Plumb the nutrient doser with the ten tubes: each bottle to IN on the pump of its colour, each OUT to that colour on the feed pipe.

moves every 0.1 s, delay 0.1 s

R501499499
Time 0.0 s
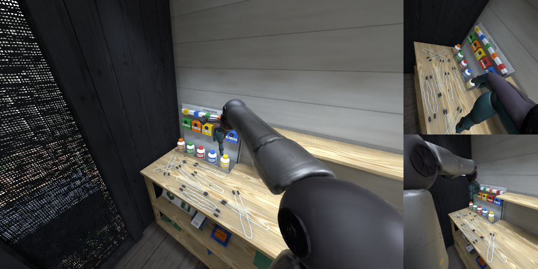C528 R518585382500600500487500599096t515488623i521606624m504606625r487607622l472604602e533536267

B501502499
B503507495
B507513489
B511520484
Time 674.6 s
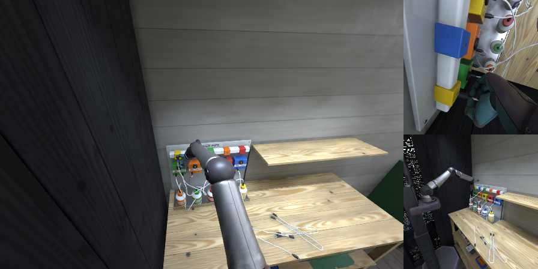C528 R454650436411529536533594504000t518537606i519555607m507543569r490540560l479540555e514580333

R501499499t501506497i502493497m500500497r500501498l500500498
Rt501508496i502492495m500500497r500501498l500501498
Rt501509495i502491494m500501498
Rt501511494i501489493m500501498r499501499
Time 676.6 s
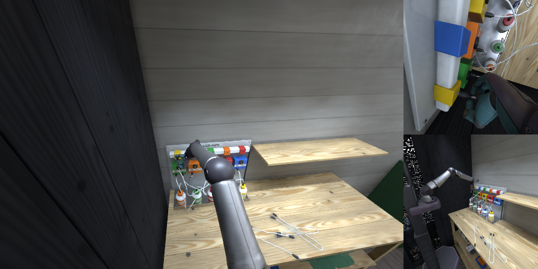C528 R454650436411529536533594504006t517531607i518562608m507543574r490540566l479539559e513580333

hold
Ri501495500
Ri500494500
Rt500501500i500500499
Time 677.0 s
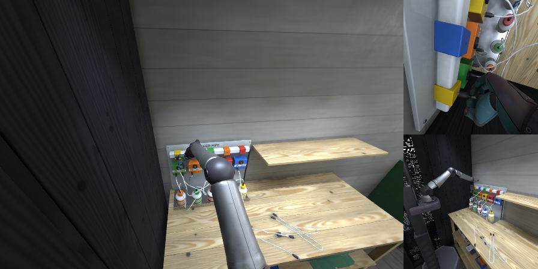C528 R454651436411529536533594504000t517536607i519558608m507543574r490540566l479539559e513580333

Rt500497499i500499499
Rt501504497i501493496m500500498r500500498l500500499
Rt501508495i502489495m500500497r500500497l500500497
Rt501511494i502488493m500500497
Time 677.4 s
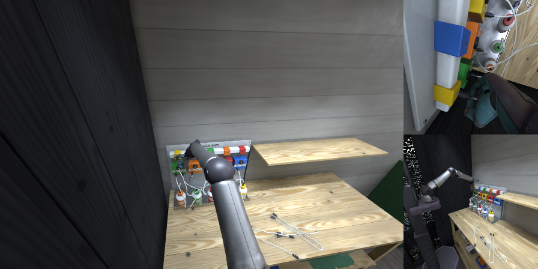C528 R454651436411529536533594504000t518536605i519554607m507543573r490540565l479539559e513580333

Rt501511494i502489493m500500497r500500497
Rt501507497i501492496m500500497r500500497l501501498
Rt500509495i499490494m500500497l501501498
Rt501511494i501488493m500500497r500500497l501501498
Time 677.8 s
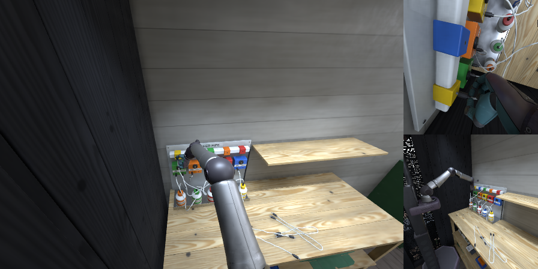C528 R454651435411529536533594504000t518537606i520554608m507543569r490540562l479540556e513580333

Rt501513493i501486491m500500497l500500498
Rt501515491i500484489m500500497r500501497l500500498
Rt502513493i503486491m500500497l500500498
Rt503517490i504483488r500501498
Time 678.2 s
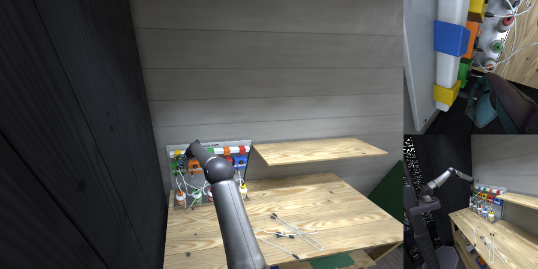C528 R454650436411529536533594504000t517537605i519554608m507543565r490541559l479541553e513580333

R501499501t505525482i506476480m500501498r500501498l500501499
R500499502t505526481i506476479l500501499
R499499504i506475479r500501499
R499498505m500501499r500501499
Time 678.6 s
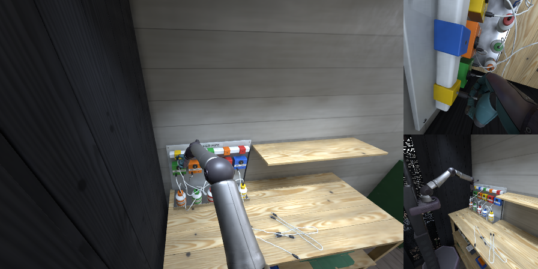C528 R453651436411529536533594504000t517538605i519553608m507544563r490542557l478541551e513580333

hold
Rr499501499
hold
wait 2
R501498506
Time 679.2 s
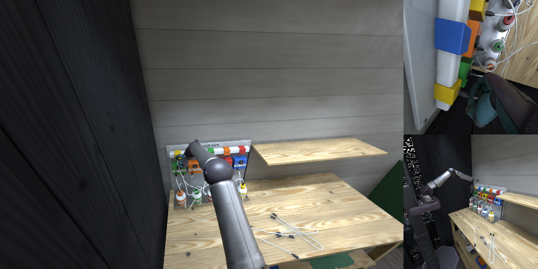C528 R453650437411529536533594504000t517539605i519554608m507545563r490543556l478542551e512581334

R501498507
R501498509
R501498510
R501497510
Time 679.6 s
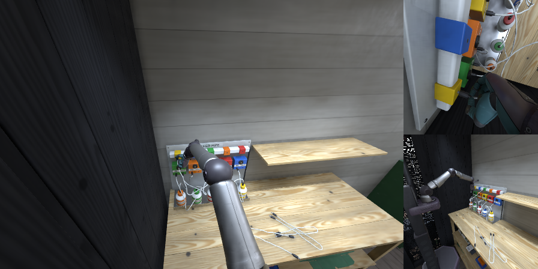C528 R452650437411530535533594504000t517539605i519554607m507545563r489543556l478542551e512582335

R501497511
R502497511
hold
hold
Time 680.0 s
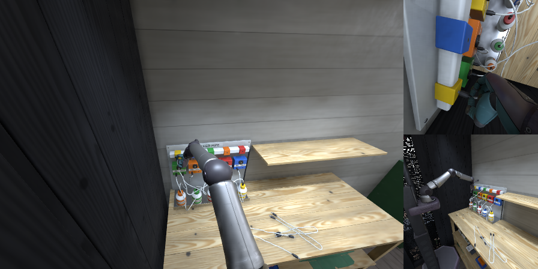C528 R452651438411530535533594503000t517539605i519554607m507545563r489543556l478542551e512583336

R503497512
hold
R504497514
R504497515
R503497516
R502498513
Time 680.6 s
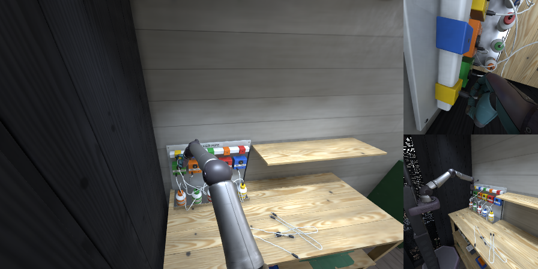C528 R453650439411530536533594504000t517539605i519554607m507545563r489543556l478542551e512584336

R503496513
hold
hold
hold
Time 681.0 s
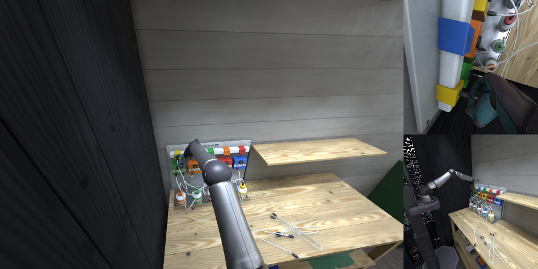C528 R452651439411530535533594503000t516539604i519554607m507545563r489543556l478542551e512585337

hold
R503497503t505523484i506476482
R504499495t505522485i506477483
R504499493t504515491i504484489m500499503r500499502l500500501
Rt502501498i501500497m500498507r500499504l501497503
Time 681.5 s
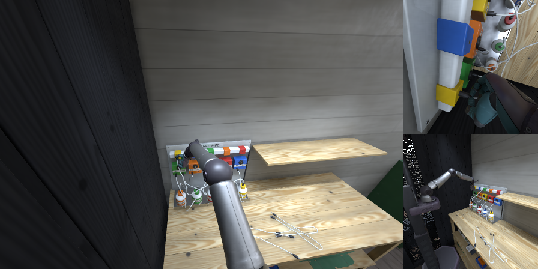C528 R453651437411529536533594504000t516539605i519554608m507545563r489543556l478542551e512583334

Rt501490501i499512500r501498508l501498507
Rt501488502i498514500
Rt500488502i498513501m499500506
Rt500495500i499505500r500500502l500500502
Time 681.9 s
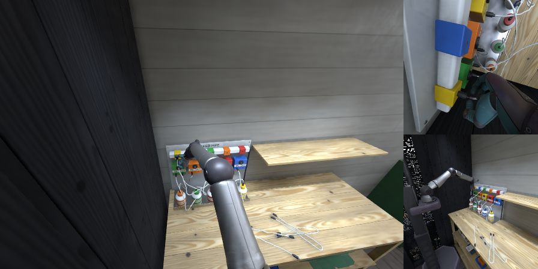C528 R453651436411529536533594504009t518529606i518565608m507543570r490540564l479539558e513580333

Rt500499500r500500502
Ri500499500l500500501
R505498496t500501500l500500501
R511496493
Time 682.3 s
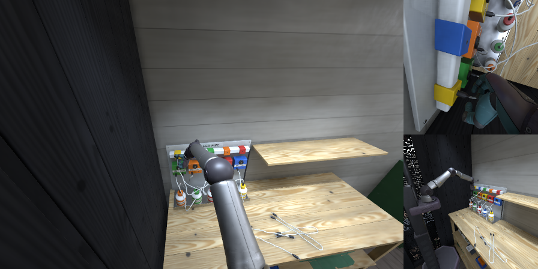C528 R453651436411529536533594504014t518527607i517567608m506543574r491540566l479539559e513580333

R519493485
R524492476
R527491462
R528493451
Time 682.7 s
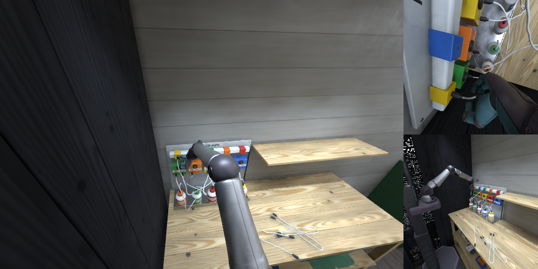C528 R459649431411529536533594504013t518527607i517567608m506543574r491540566l479539560e516575330

R532496446
R539501448501499498500
R549507458503498494500
R556513467506496490500
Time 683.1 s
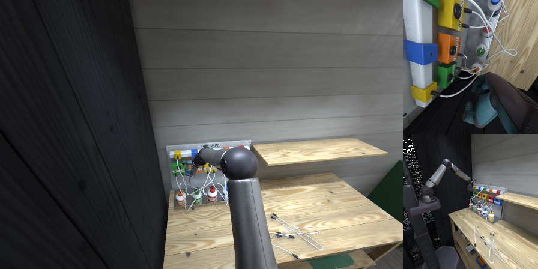C528 R470648414412530536534594505013t517527607i517567608m506543574r491540566l479539560e524561320

R560518476507495487500
R562521481508495485500
R562522484508495484500
R563522486508495484500
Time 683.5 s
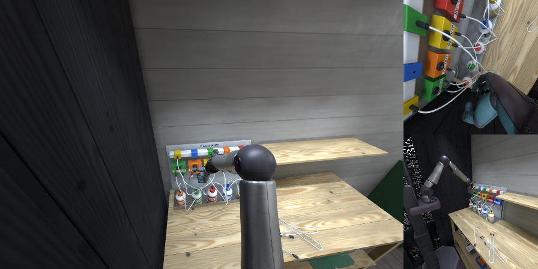C528 R490655406415540534547587515013t517527607i517567608m506543574r491540566l479539560e532555314

R563524488508495485500
R563525490508495485500
R562525491508495485500
R562525492508495484500
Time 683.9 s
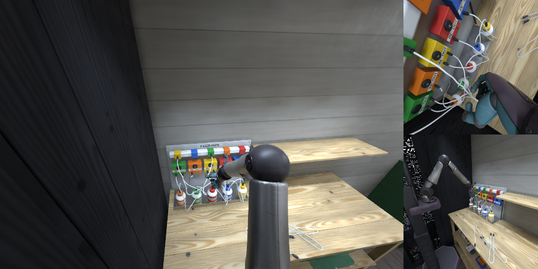C528 R511663403421551534560576526013t517527607i517567608m506543574r491540566l479539560e539554313

R561526493508495484500
R561527493508496485500
R561527494509496485500
R561527494509496485500
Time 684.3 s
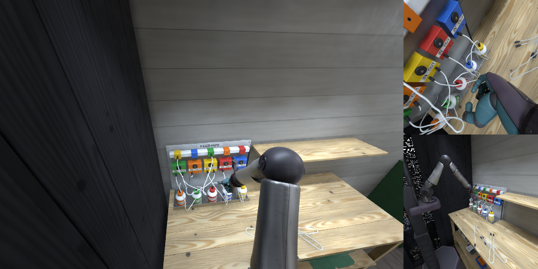C528 R531673401429561535570561536013t517527607i517567608m506543574r491540566l479539560e549557314

R561527495509495485500
R561527495508495485500
R561528495508495485500
R560528496509495485500
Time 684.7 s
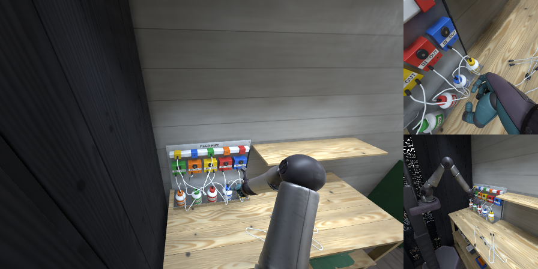C528 R552683400438569537577544546013t517527607i517567608m506543574r491540566l479539560e564563314

R560529496509496485500
R560529497509496484500
R559530497509496484500e542537493
R559530497509495485500
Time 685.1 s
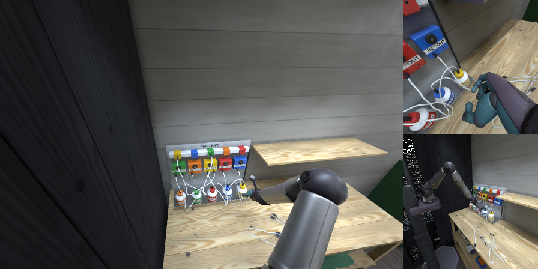C528 R573693399449575541581525554013t517527607i517567608m506543574r491540566l479539560e581574312

R558531497508495485500
R559531497508496485500
R558532498509496485500
R558532498509496485500
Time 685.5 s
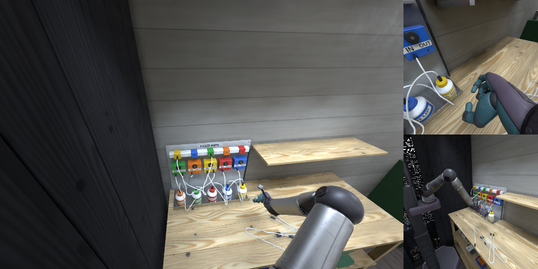C528 R593703399460579546580505560013t517527607i517567608m506543574r491540566l479539560e594587309

R557533498509495485500
R557533498509495484500
R556535498509495484500
R556535498509496484500
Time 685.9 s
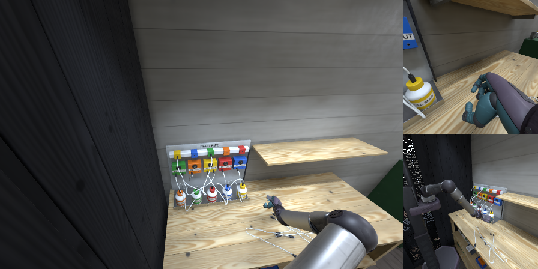C528 R613715399471580552575485564013t517527607i517567608m506543574r491540566l479539560e606606302

R555537499509496485500
R554539499508496486500
R549544498506497489500e496567495
R543545498
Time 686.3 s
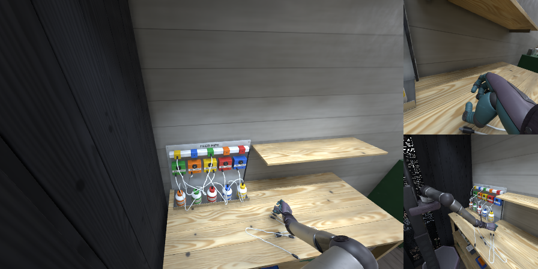C528 R632728400482579559568467566013t517527607i517567608m506543574r491540566l479539560e611628294

R527534499502499497500
R513518500
hold
hold
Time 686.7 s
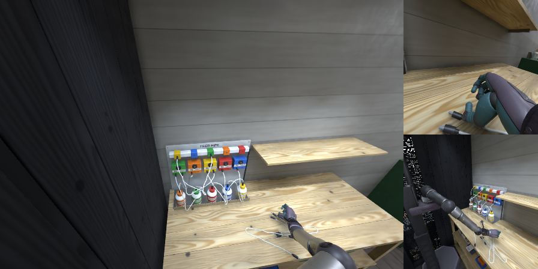C528 R641738399484578560566463566013t517527607i517567608m506543574r491540566l479539560e608644296

hold
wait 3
R498498499
hold
hold
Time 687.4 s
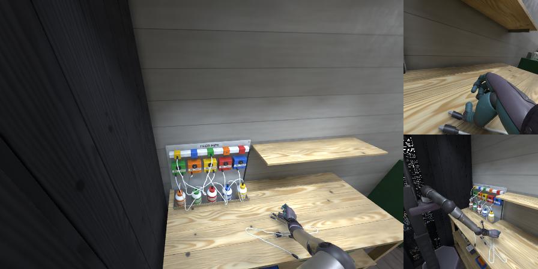C528 R641739400484578560566463566013t517527607i517567608m506543574r491540566l479539560e608644296

hold
R495513503
R492525507
R491529507
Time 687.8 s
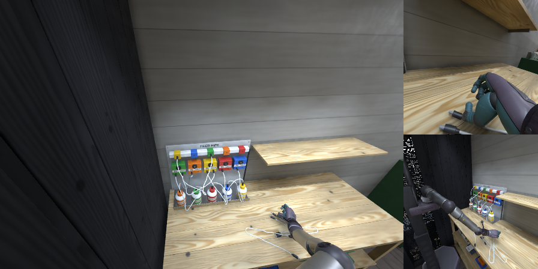C528 R641740400484578560566463566013t517527607i517567608m506543574r491540566l479539560e607645297

R494522503
R493512495
R489505488
R484502485
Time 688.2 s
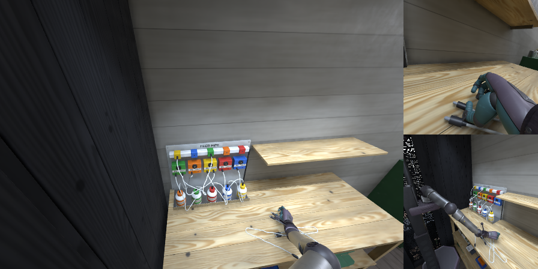C528 R638747401484578560566463566011t518529605i517567608m506543574r491540566l479539560e603653300

R483499485t499497501e512494481
R488491488
R494484493499500501500t500499500
R500484497495499505500
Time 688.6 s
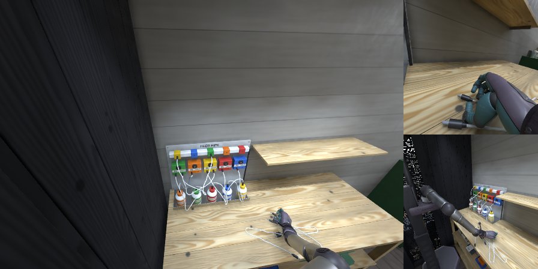C528 R634747397485578560566463565013t517527606i517567608m506543574r491540566l479539560e607650295

R505489499490499510500
R507495498487499513500
R508497498486500514500
R508498498486501513500
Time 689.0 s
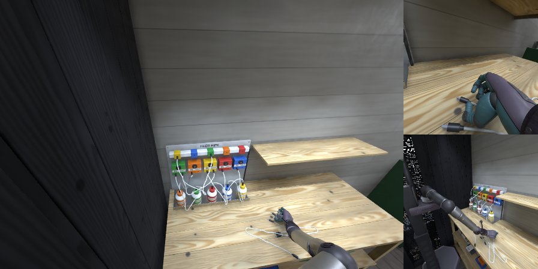C528 R635744396475582551568477569013t517527606i517567608m506543574r491540566l479539560e608643296

R509498499486501513500
R508497499488501511500
hold
hold
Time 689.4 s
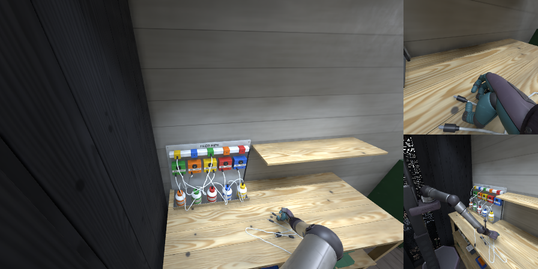C528 R637744395464585539570497571013t517527606i517567608m506543574r491540566l479539560e603636307

hold
R499498499
hold
hold
hold
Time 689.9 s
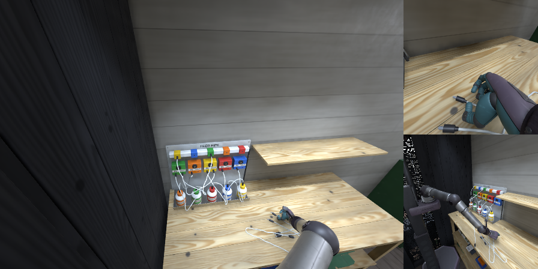C528 R638743395462585538571500571013t517527606i517567608m506543574r491540566l479539560e602635310

R491509507500501500500
R484518514500502500500
R482522515
R488518510
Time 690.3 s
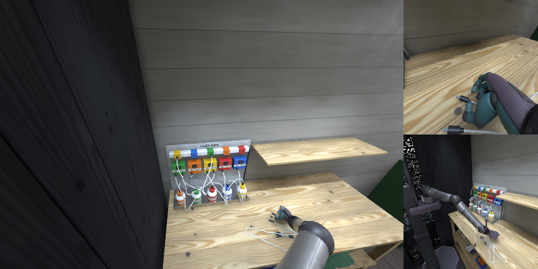C528 R635747398463585538571500570013t517527606i517567608m506543574r491540566l479539560e600638311

R495511504
R498506500
R499502499
hold
